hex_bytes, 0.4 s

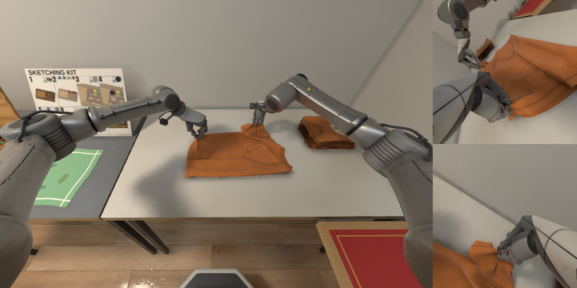R 189 500 620, -7 100 4, 3 -4 100, 0, tips 17 41 136, 25 53 135, 7 53 135, -11 51 131. L -84 524 553, 0 99 13, -100 0 0, 0, tips 17 -41 135, 25 -57 136, 6 -56 136, -11 -52 132. Base. Head 0 46. Camera 559, 0 72 69, 100 0 0

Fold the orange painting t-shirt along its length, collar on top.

7C75DB56077B7EB861FFF8008008008008008008008008008008008008D37D56DC7F36F77FBFFF800800800800800800800800800800800800800800800800800
